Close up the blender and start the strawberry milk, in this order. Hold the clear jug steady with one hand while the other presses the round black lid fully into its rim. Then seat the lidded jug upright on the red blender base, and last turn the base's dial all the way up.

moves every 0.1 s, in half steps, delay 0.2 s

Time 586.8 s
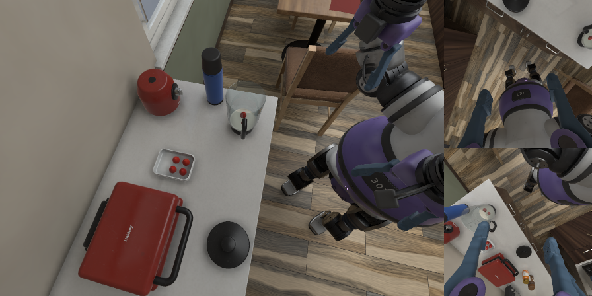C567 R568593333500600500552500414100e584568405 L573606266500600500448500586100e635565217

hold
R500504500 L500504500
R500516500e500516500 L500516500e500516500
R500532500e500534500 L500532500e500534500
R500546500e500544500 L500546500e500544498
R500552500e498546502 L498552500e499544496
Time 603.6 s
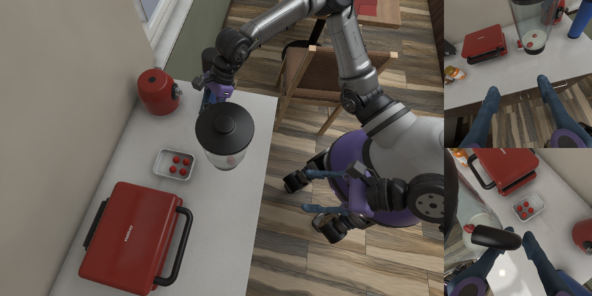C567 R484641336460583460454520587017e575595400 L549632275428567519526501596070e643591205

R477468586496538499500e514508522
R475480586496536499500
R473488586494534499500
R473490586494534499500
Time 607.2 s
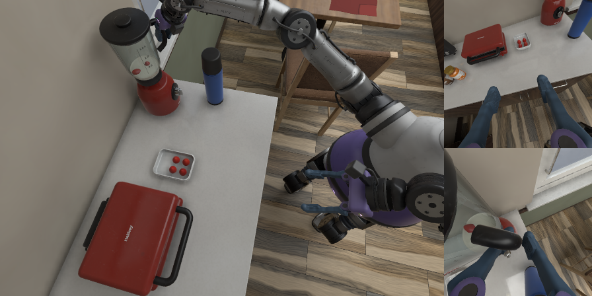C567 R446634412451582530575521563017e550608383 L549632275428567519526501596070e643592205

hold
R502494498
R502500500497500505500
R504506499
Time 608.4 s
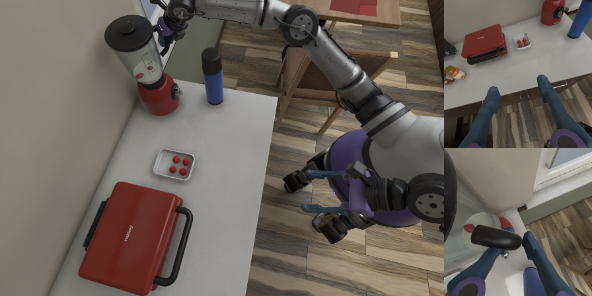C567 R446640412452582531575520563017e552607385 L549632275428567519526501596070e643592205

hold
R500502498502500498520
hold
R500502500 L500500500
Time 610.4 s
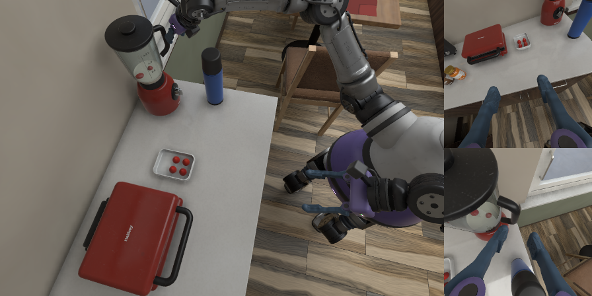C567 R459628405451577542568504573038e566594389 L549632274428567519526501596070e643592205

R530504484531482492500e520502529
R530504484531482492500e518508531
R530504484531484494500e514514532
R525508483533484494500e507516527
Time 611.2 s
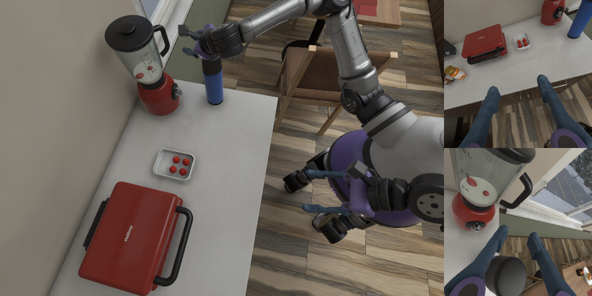C567 R471631397443555561546459579038e573597401 L549632275428567519526501596070e643592205

R452536462532488488500e443518456
R450538460533488490500e443524454
R452538462533488490500e444534459
R462542468534490488500e451536464
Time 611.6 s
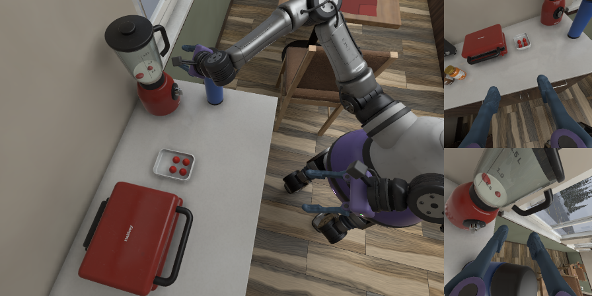C567 R464638389442543569534437569038e562600394 L549632275428567519526501596070e643591205

R474546480534490488500e461534475
R486550488532490488500e469532485
R498556498532492488500e475526486
R503558504534494488500
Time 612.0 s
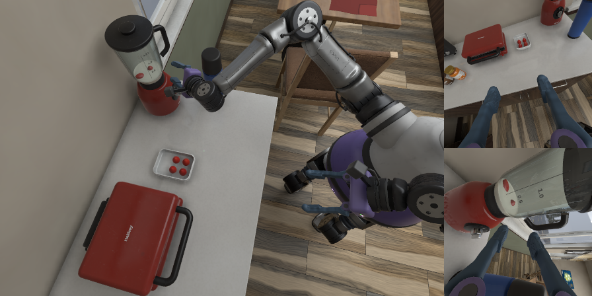C567 R455647382439530574523418552038e552607385 L549632274428567519526501596070e643592205

R505558505534494486500
R507558505534494486500
R505558507534494486500
R505560507532494486500e478530482
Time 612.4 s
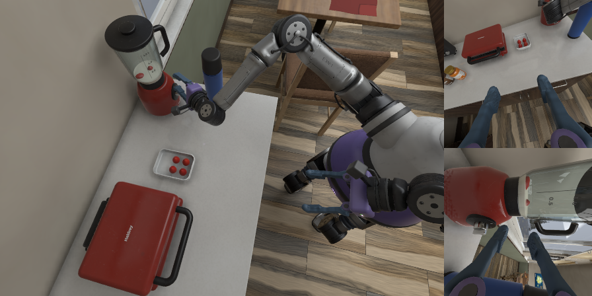C567 R455660382438517577512405530038e547612381 L549632274428567519526501596070e643592205

R505558505532494486500e477542494
R507556505532494486500e478540490
R505552505530494488500e480532479
R505544503526496489500e484528477
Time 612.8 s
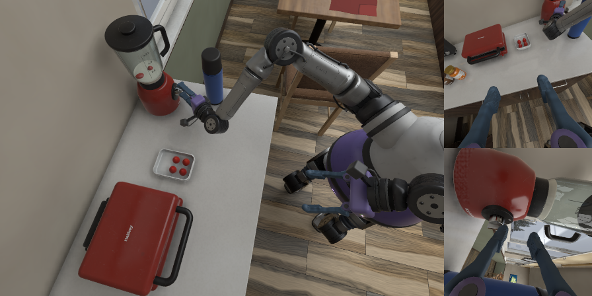C567 R456673384436504576500400505038e542619377 L549632274428567519526501596070e643592205

R502530502519496492500
R502518502509498496500
R502508502504500497500
R500502500
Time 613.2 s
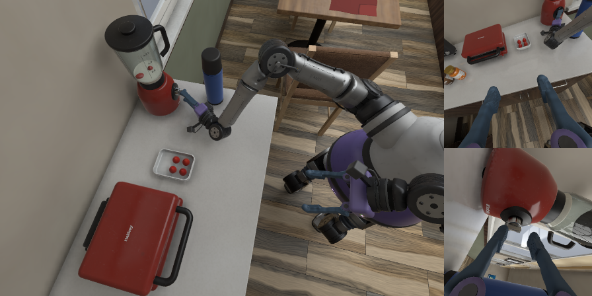C567 R457682385433494574493401485038e538625373 L549632274428567519526501596070e643592205

hold
hold
hold
hold
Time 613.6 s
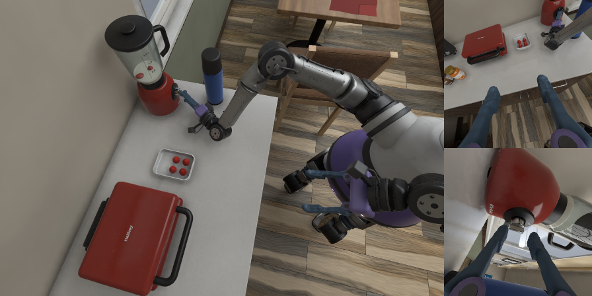C567 R457683385433493574492402483038e538626372 L549632274428567519526501596070e643592205

R500502500
R500504500
hold
hold
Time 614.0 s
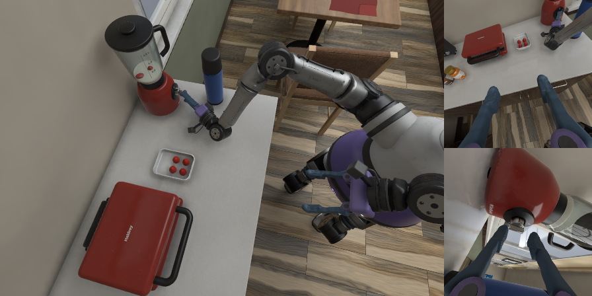C567 R457683385433493574492402484038e538626372 L549632274428567519526501596070e643592205

R497500505500500500514
R494500509
R489500516
R484500521
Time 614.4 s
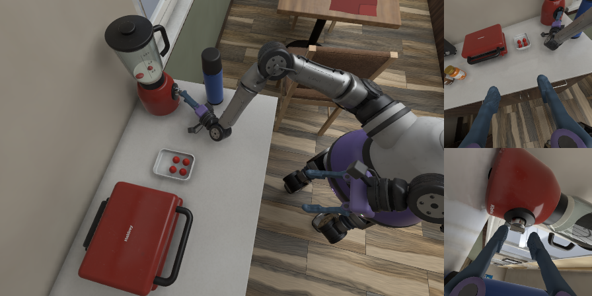C567 R457684385433493574492402484038e538626372 L549632274428567519526501596070e643592205

R482500522
R484500521
R485500519
R488500514
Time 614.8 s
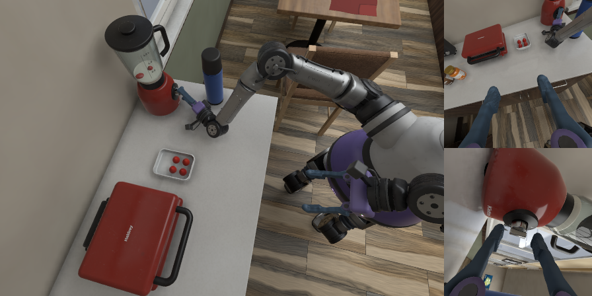C567 R454684389433493574492402484052e537627373 L549632275428567519526501596070e643592205

R492500510
R493498505
R496498503
hold
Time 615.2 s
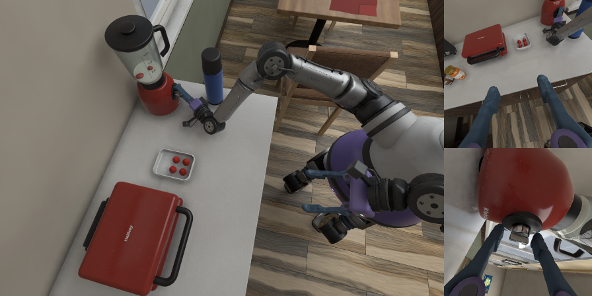C567 R451684392433493574492402484052e537628374 L549632274428567519526501596070e643592205

hold
R500500500500500500460
R500500500500500500460
R500500500500500500460
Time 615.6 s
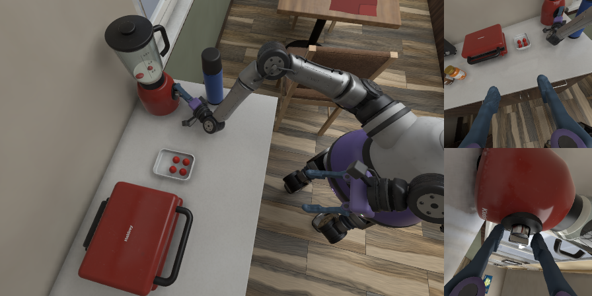C567 R451684393433493574492402484052e537628374 L549632274428567519526501596070e643592205

R500502500500500500469
hold
hold
hold
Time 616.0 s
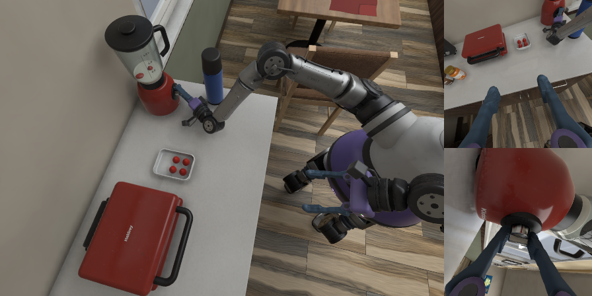C567 R451683393433493574492402483031e537628374 L549632274428567519526501596070e643592205

hold
R500504500490500502500
R500504500472502503500
R500506500452502507500
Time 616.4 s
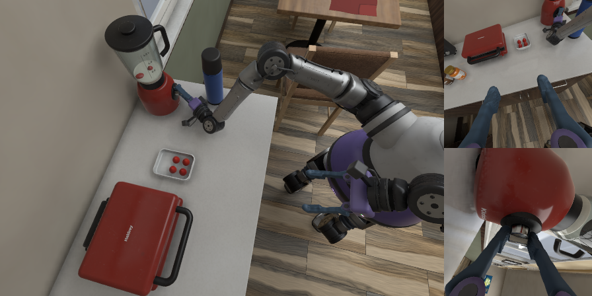C567 R451683393433493574492402483031e537628374 L549632274428567519526501596070e643592205

R500508500439504509500
R500508498433504510500
R500508498431504511500
R499508496429504511500
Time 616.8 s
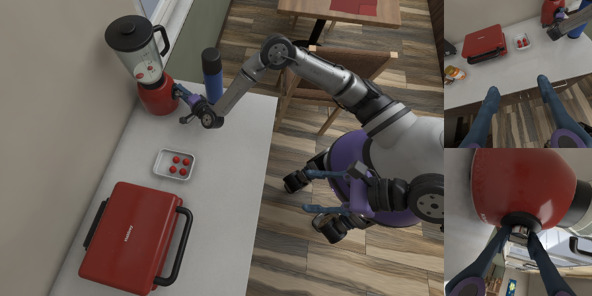C567 R451684393434515574496401516031e541625383 L549632274428567519526501596070e643592205

R499506496429504511500
R499506496437504512500
R499504496449504509500
R500502498467504506500
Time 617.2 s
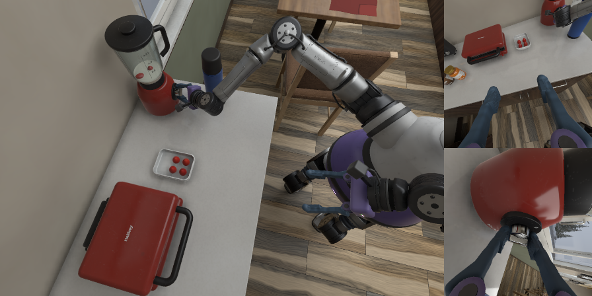C567 R451686392434547558504424565031e549626399 L549632275428567519526501596070e643592205

R500502498486502503500
hold
hold
hold
